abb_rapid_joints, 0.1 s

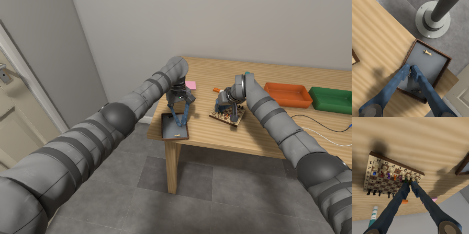R joints 58 8 -49 55 -161 79 170, 764 -48 40, 44 23 -87, -38 93 6, 4. L joints 65 3 -42 33 92 -122 97, 655 115 19, -19 -13 -97, -57 82 0, 6. Camera 99 17 629, 68 15 -71, 21 -98 0
T_ROB_R: MoveAbsJ [58.4,7.8,-49.4,54.9,-160.6,78.6,169.6], vmax, fine, tool0;
T_ROB_R: g_MoveTo 4.3;
T_ROB_L: MoveAbsJ [65.1,2.9,-42.3,33.3,92.0,-122.0,96.9], vmax, fine, tool0;
T_ROB_L: g_MoveTo 5.6;

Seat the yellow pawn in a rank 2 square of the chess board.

T_ROB_R: MoveAbsJ [58.2,7.6,-49.3,54.3,-160.6,78.1,169.6], vmax, fine, tool0;
T_ROB_R: g_MoveTo 3.9;
T_ROB_L: MoveAbsJ [65.4,4.1,-41.2,37.6,95.8,-128.0,102.6], vmax, fine, tool0;
T_ROB_L: g_MoveTo 4.9;
